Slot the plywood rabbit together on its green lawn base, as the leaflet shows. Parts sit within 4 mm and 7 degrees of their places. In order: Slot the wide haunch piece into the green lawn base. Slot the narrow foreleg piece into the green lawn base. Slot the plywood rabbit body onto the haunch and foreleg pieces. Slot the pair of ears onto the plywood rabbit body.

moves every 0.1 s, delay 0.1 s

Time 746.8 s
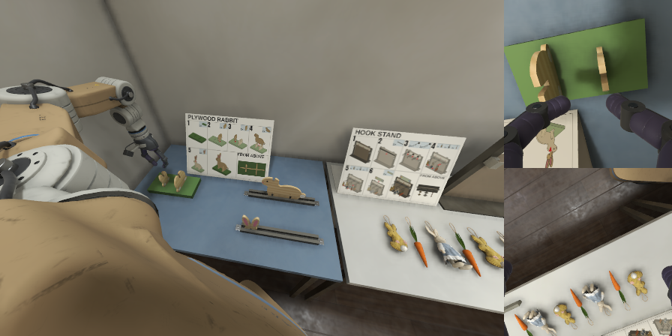C545 R634570239500600500424500565126t500426646i500574647e606487191 L402623380505600500406505534030t500524645i500477646e396539330 E540546

L555491491500518501500
L557495491500518500500
L556497491500517500500
L555497491500517500500
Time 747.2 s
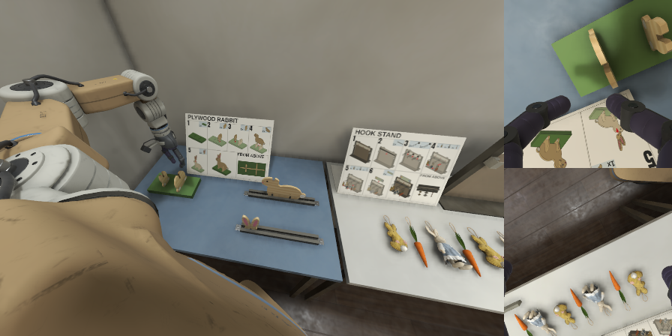C545 R634570239500600500424500565126t500426646i500574647e606487191 L425620377503600499418503557030t500524645i500477646e397538332 E540546

L557497491500517500500
Re500500503 L557497491500517499500e530490521
L556497491500517499500e534487520
L556496491500518500500e537485520
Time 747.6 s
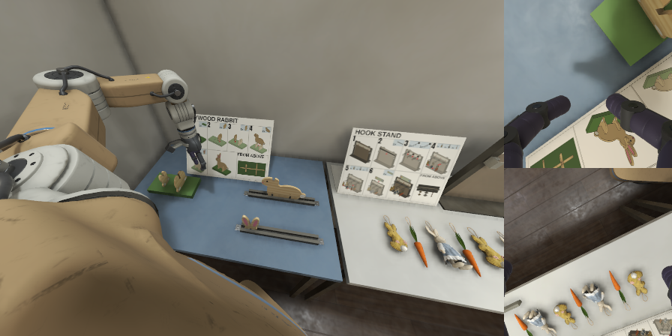C545 R634570239500600500424500565126t500426646i500574647e606487191 L449619373502600499435502576030t500524645i500477646e407535339 E540546

L555497490500518500500e543489519
L555496491500517500500e543489516
L556496491500517499500
L555497492501517500500
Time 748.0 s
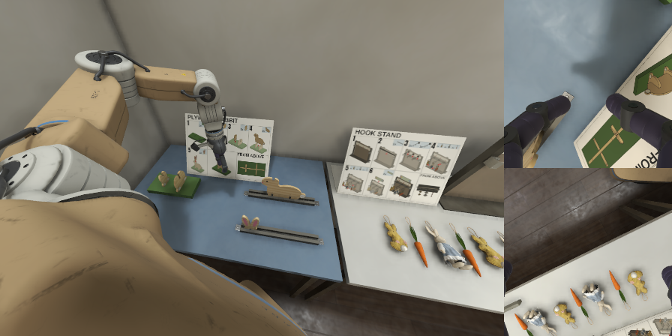C545 R634570239500600500424500565126t500426646i500574647e606486190 L472618370501600499457502590030t500524645i500477646e424529347 E540546

L556496491501517500500
L556497491501517500500
L556497491500518500500
L556497491500518500500
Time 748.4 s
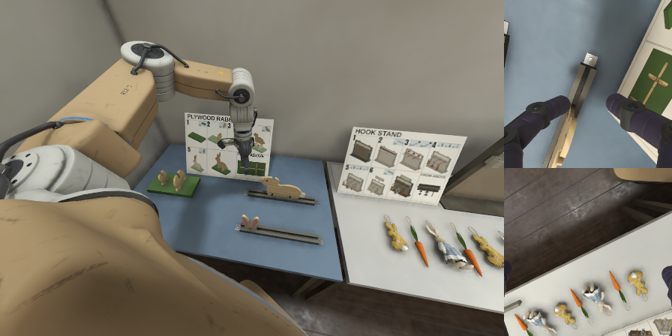C545 R633569239500600500424500565126t500426646i500574647e605486190 L496617366500600499481501598030t500524645i500477646e445527350 E540546

L554497491501517499500
L554497491501517499500
L549499492501516500500
L544502493501514500500
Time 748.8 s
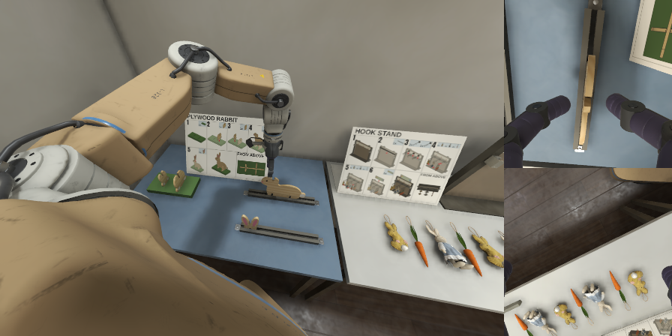C545 R633569239500600500424500565126t500426646i500574647e605486190 L519616363500600499506501600030t500524645i500477646e468527346 E540546

L532508495501509499500
L520513497
L507509499
hold
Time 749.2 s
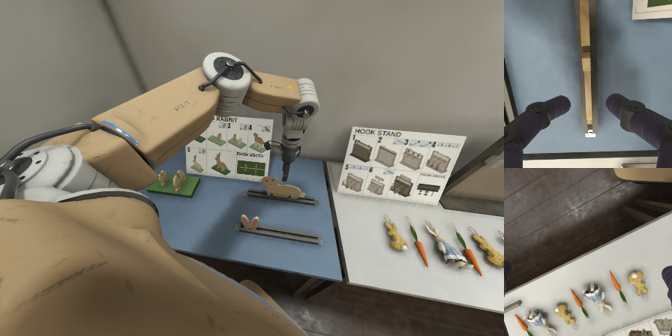C545 R633569239500600500424500565126t500426646i500574647e605486190 L532620361500600500517500598030t500524645i500477646e484530340 E540546

hold
L498498499
hold
hold
L497499499
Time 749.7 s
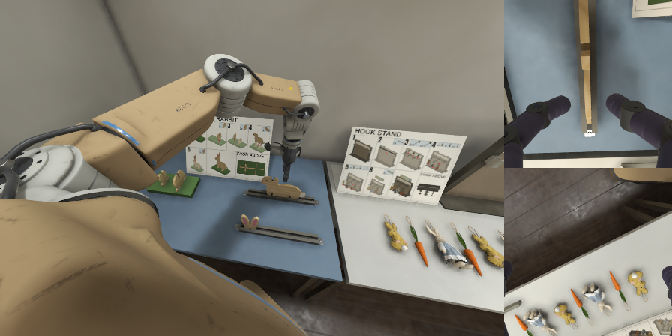C545 R633569239500600500424500565126t500426646i500574647e605486190 L532620361501600500517500599030t500524645i500477646e485531339 E540546

L496500499
L496499499
hold
hold
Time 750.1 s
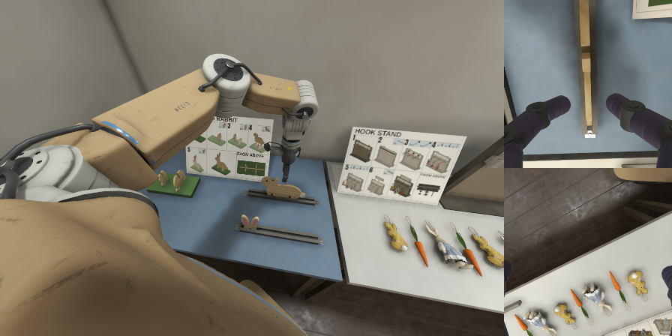C545 R633569239500600500424500565126t500426646i500574647e605486190 L531621361501600500517500599030t500524645i500477646e484531340 E540546

L498508499
L498517499
L498525499500500501500
L499528499
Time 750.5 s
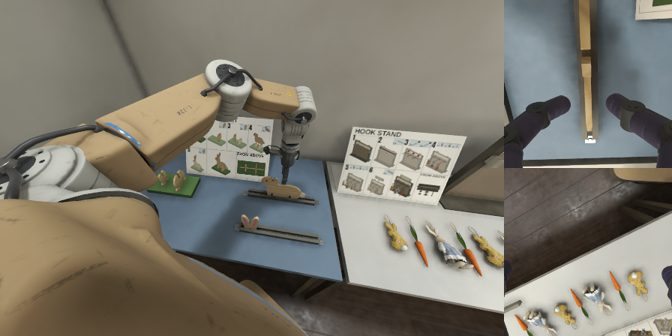C545 R633569239500600500424500565126t500426646i500574647e605486190 L531626361500600500517500599030t500524645i500477646e485533340 E540546

L498530498500501500500
L498529499t500496500i500504500
L498524499
L498518499i500504500
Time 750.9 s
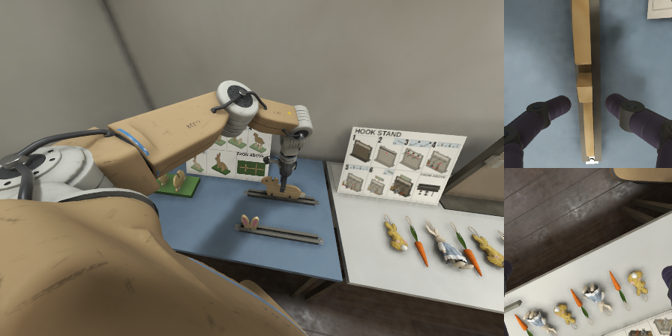C545 R633569239500600500424500565126t500426646i500574647e605486190 L531638361499600500518500598027t500522645i500478646e488542337 E540546

L498509499t500496500i500504500
Li500504500
Lt500496500i500504500
Lt500496500i500504500
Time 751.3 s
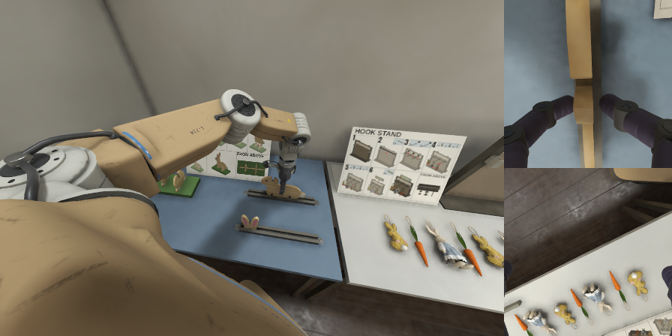C545 R633569239500600500424500565126t500426646i500574647e605486190 L531642361500600500518500598018t500518645i500483646e489546336 E540546

Li500504500
Lt500496500i500504500
Lt500496500i500504500
Li500505500
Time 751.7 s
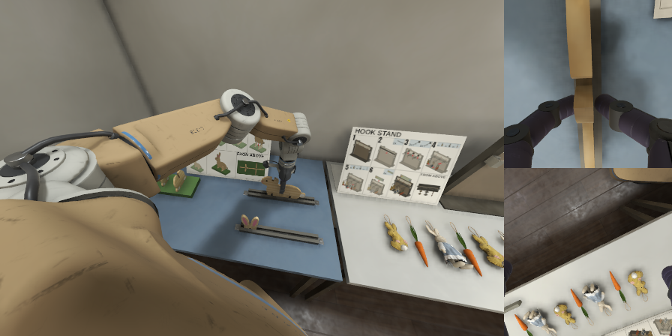C545 R633569239500600500424500565126t500426646i500574647e605486190 L531642361500600500518500598009t500513645i500487646e489546336 E540546

Lt500496500i500505500
Lt500501500i500501499
Lt500491496i500513493
Lt500482491i500526485
Lt500476486i500534478
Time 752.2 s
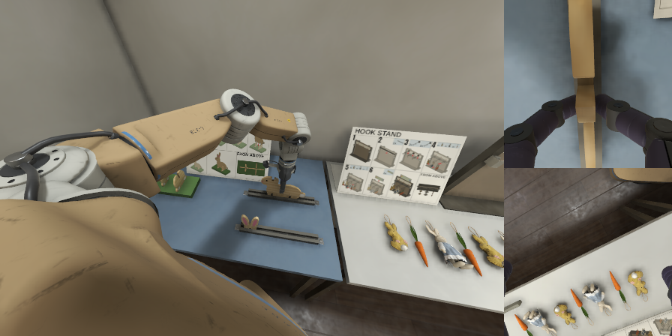C545 R633569239500600500424500565126t500426646i500574647e605486190 L531642361500600500518500598005t500511646i500490646e489546336 E540546

Li500533480
hold
Lt500478488
hold
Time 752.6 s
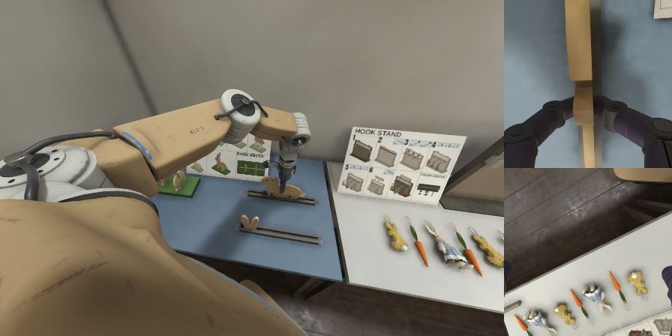C545 R633569239500600500424500565126t500426646i500574647e605486190 L531642361500600500518500598001t500509644i500491645e489546336 E540546

L498497499
L498486499
L498472499
L498461499
L498458498e497471503
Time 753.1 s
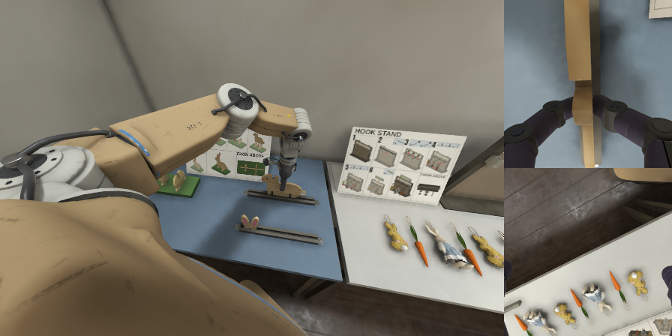C545 R633569239500600500424500565126t500426646i500574647e605486190 L531637361500600500518500598001t500509645i500491645e487542338 E540546

L498463499
L498471499
L498484498
hold
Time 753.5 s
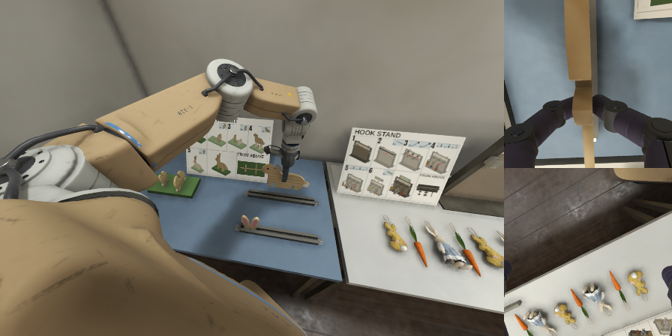C545 R633570239500600500424500565126t500426646i500574647e605487190 L531623361500600500518500598001t500509645i500491645e485532339 E540546

L498498499
hold
B500501501
B497507507
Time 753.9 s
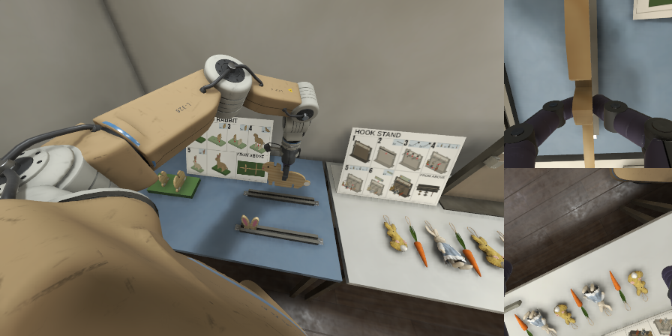C545 R633570239500600500424500565126t500426646i500574647e605487190 L531622361500600500518500598001t500509645i500491645e485531339 E540546

B492519519
B487532532
B483542543
B480548549
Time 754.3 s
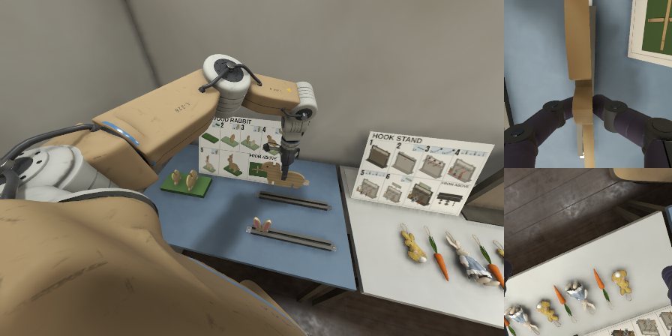C545 R632570239500600500424500565126t500426646i500574647e605486188 L530622362499600500518500598001t500509645i500491645e486531340 E540546

B478550551
L500498497 B480547547
B483541542
B488529530
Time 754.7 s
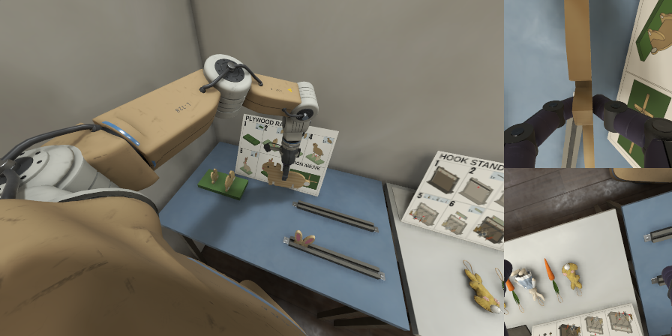C545 R633570238500600500424500565126t500426646i500574647e607487187 L531622361500600500518500598001t500509645i500491645e489531338 E540546

B493517517
hold
hold
hold
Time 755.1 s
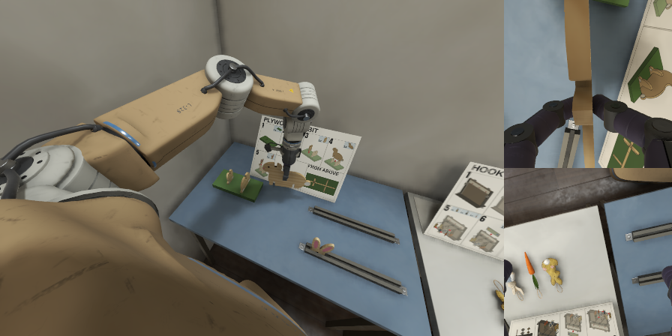C545 R634570238500600500424500565126t500426646i500574647e606487190 L532622361500600500518500598001t500509645i500491645e486531339 E540546

hold
hold
hold
hold
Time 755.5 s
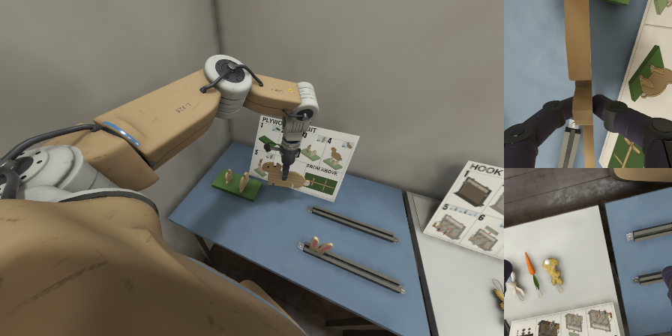C545 R633570239500600500424500565126t500426646i500574647e605487190 L531622361500600500518500598001t500509645i500491645e485531339 E540546

hold
L486495503500502500500
L472492509500504500500
L459490514500505499500
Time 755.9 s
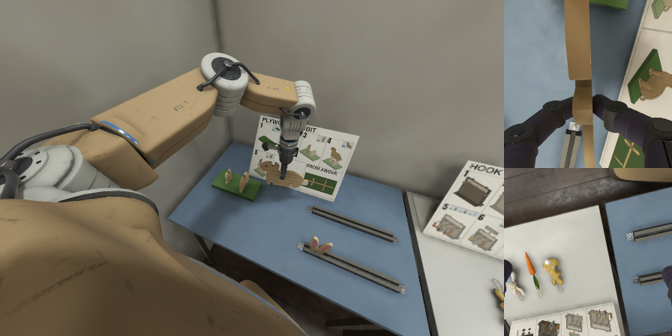C545 R633570239500600500424500565126t500426646i500574647e605487190 L527621362500600500520500598001t500509645i500491645e483531340 E540546

L453489515500506500500
L450487516499507500500
L449487517499508500500
L448487518499508500500
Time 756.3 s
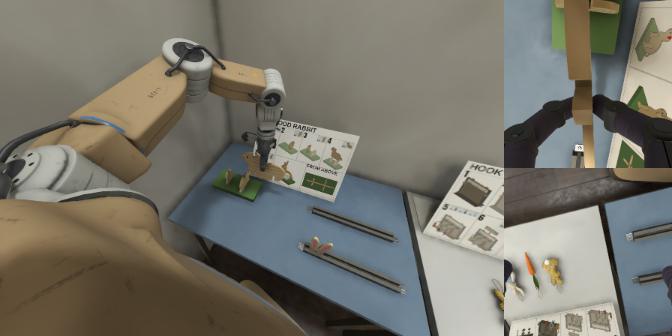C545 R633570239500600500424500565126t500426646i500574647e605487190 L509616369500600500529500596001t500509645i500491645e465526347 E540546

L449488517500507500500
L452492516500507500500
L456498514500506501500
L469508510500504501500
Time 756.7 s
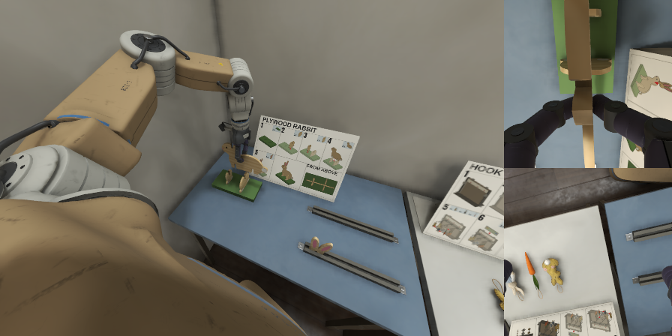C545 R633570239500600500424500565126t500426646i500574647e606487190 L488613377501600499539500592001t500509645i500491645e447523349 E540546

L483515505
L493511501
hold
hold
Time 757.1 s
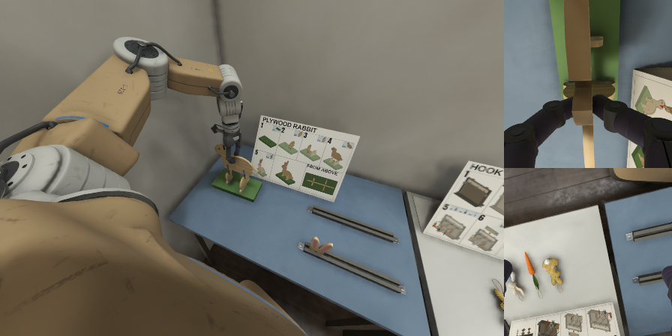C545 R634570239500600500424500565126t500426646i500574647e606487190 L482618379500600499541501591001t500509645i500491645e442526349 E540546

L499498499
hold
L498500499
L498502499499499500500e505498500
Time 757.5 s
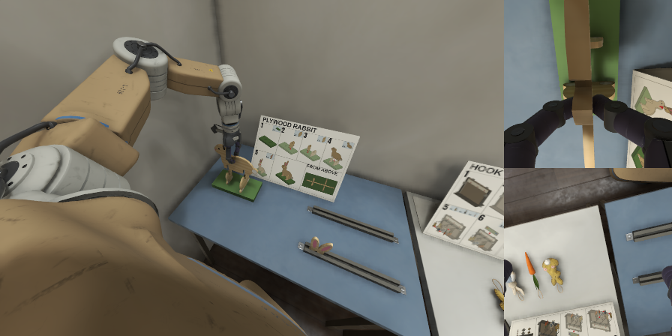C545 R633570239500600500424500565126t500426646i500574647e606487190 L481618380500600499541500591001t500509645i500491645e442526350 E540546

L498503498e504499500
L499503499
L499504498
L500504499
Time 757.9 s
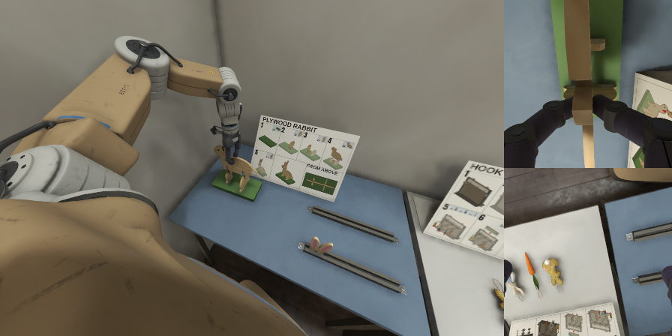C545 R633570239500600500424500565126t500426646i500574647e605487190 L481620380500600498540501591001t500509645i500491645e442526350 E540546

L500504499e502509502
L500504499e501511502
L499504498e501507501
L499504498
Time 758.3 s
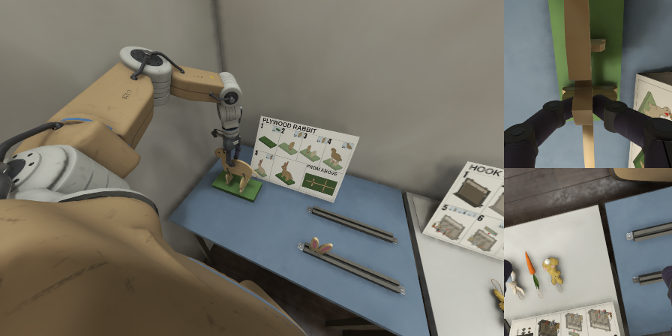C545 R633571239500600500424500565126t500426646i500574647e606487190 L481623380500600498540501591001t500509645i500491645e442529350 E540546

L500503499
L499503499
L499504498
L499504498
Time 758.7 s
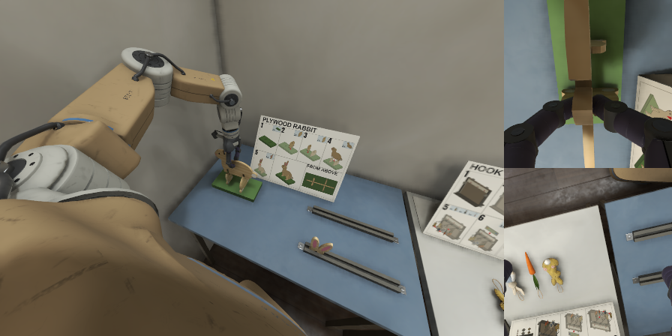C545 R633570239500600500424500565126t500426646i500574647e605487190 L481624380500600498540501591001t500509645i500491645e442530350 E540546

L500503499
L500503499
L500504499
L499504499
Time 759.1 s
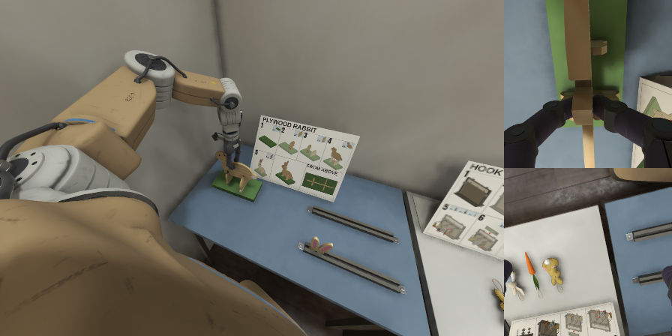C545 R633570239500600500424500565126t500426646i500574647e605487190 L481627380500600498540501591001t500509645i500491645e443531350 E540546

L499504498
L499504498
L500503499
L500503499
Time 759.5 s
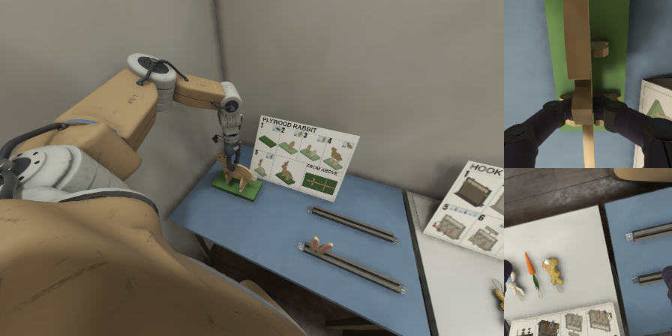C545 R633570239500600500424500565126t500426646i500574647e605487190 L481629379500600498540501591001t500509645i500491645e443533350 E540546

L500504499
L499504498
L499504498
L500503499
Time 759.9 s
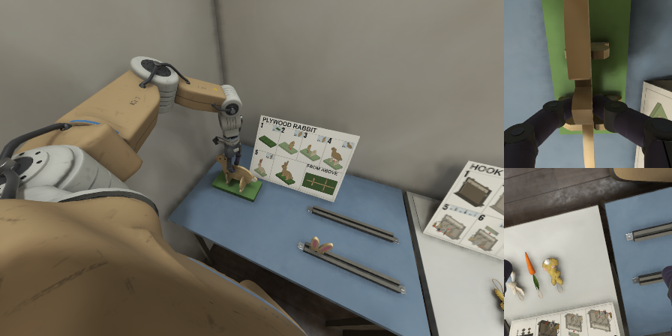C545 R633570239500600500424500565126t500426646i500574647e605487190 L481632379500600498540501591001t500509645i500491645e444534350 E540546

L500503499
L500504499
L499504499
L499503499
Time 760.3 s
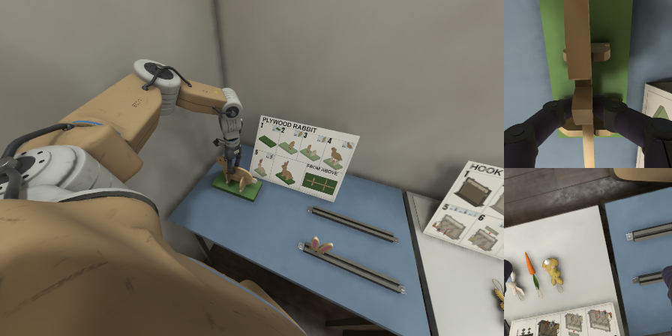C545 R633570239500600500424500565126t500426646i500574647e605487190 L481634380500600498540501591001t500509645i500491645e444536351 E540546

hold
L500500498
L499498499
L499498499
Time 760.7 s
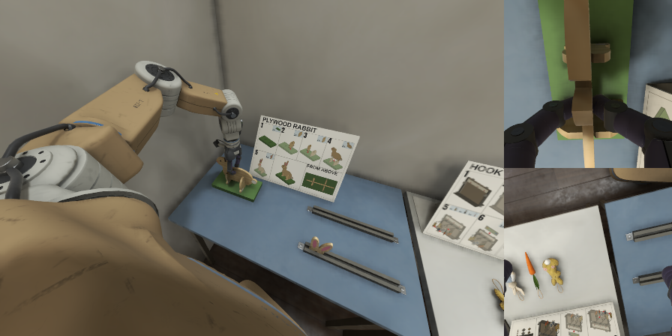C545 R633570239500600500424500565126t500426646i500574647e605487190 L481635380500600499540501591001t500509645i500491645e444536351 E540546

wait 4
Lt500487494i500519491
L499498498t500499499i500502499
Lt500502500i500498500
L499498499t500504500i500496500
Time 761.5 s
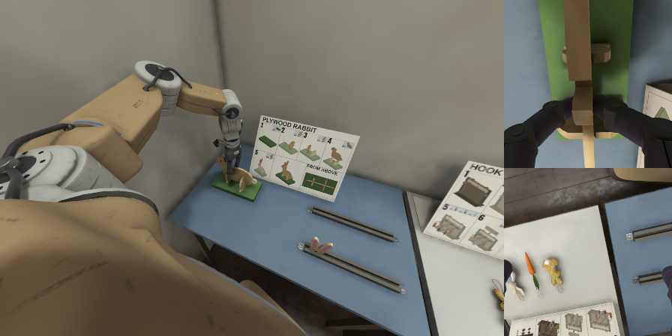C545 R633570239500600500424500565126t500426646i500574647e605487190 L481635380500600499540501591003t500510645i500491646e444536351 E540546

Lt500509500i500491500
Lt500513500i500487500
Lt500509501i500490501
hold
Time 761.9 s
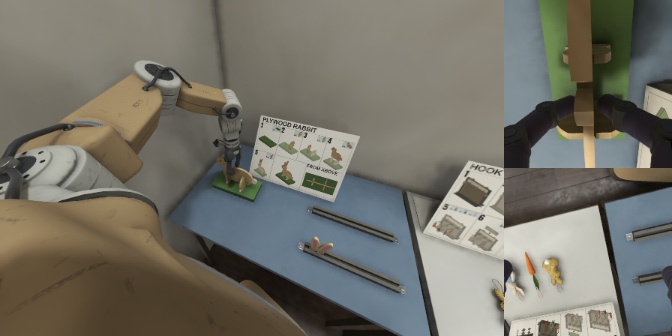C545 R633570239500600500424500565126t500426646i500574647e605487190 L481634380500600498540501591019t500519645i500483646e444536351 E540546

L501498498
hold
hold
L500498499
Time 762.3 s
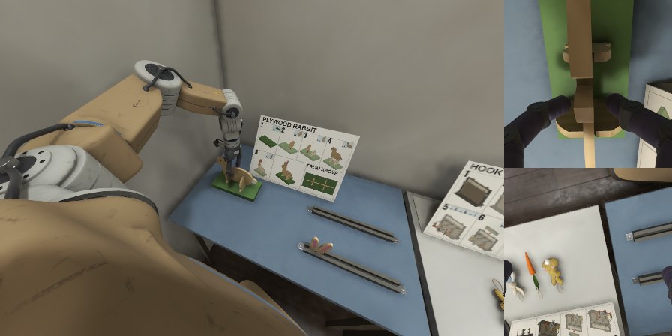C545 R633570239500600500424500565126t500426646i500574647e605487190 L481634379500600499540501591029t500523646i500477647e444536351 E540546

hold
hold
L499485498
L500470498
L500457498
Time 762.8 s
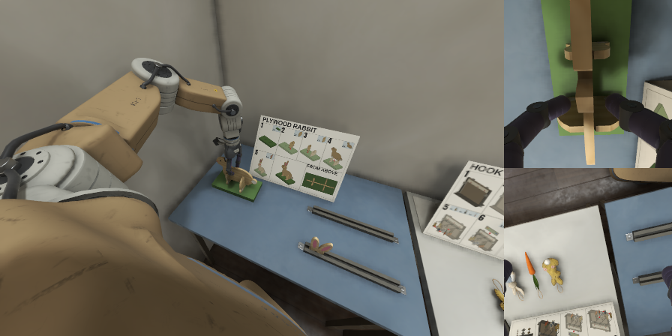C545 R633570239500600500424500565126t500426646i500574647e605487190 L481630379500600499540501591029t500523646i500477647e444535350 E540546

L502452496
L512457486
L524470474
L532486465500501501500
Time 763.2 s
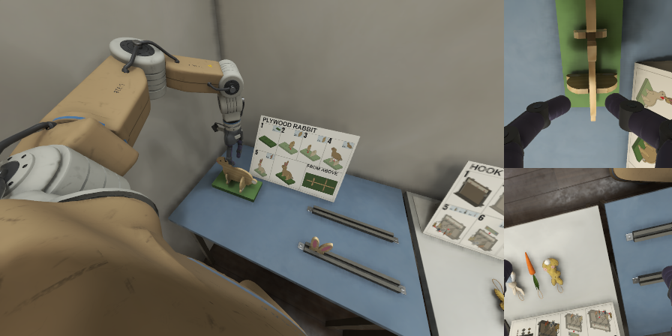C545 R634570239500600500424500565126t500426646i500574647e606487190 L485613376501600499540501592029t500523646i500477647e441526350 E540546

L536499461e525496500
L538505459e532493498
L537506459e535496497
L538506458e537500496
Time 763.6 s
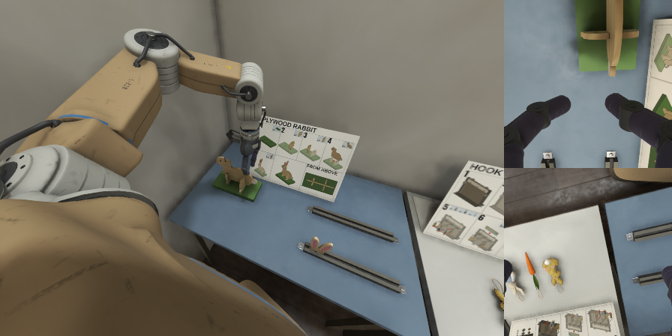C545 R633570239500600500424500565126t500426646i500574647e605487190 L500613360499600500541501591029t500523646i500477647e450522349 E540546

L538506459500500499500
L538506459
L538505459
L537506459
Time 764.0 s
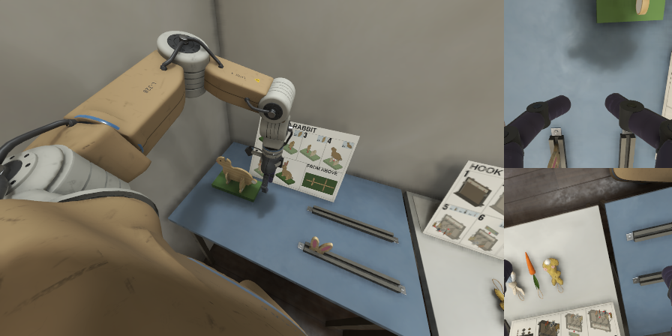C545 R633570239500600500424500565126t500426646i500574647e605487190 L516616343500600500541500591029t500523646i500477647e465523347 E540546

L537506458
L537506460
L537506460500501500500
L537506459
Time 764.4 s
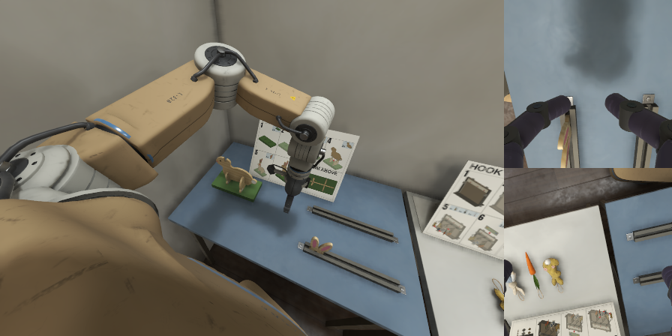C545 R633570239500600500424500565126t500426646i500574647e605487190 L532619325499600500541500591029t500523646i500477647e483526340 E540546

L536506460
L533507464
L529509468501500499500
L521513476
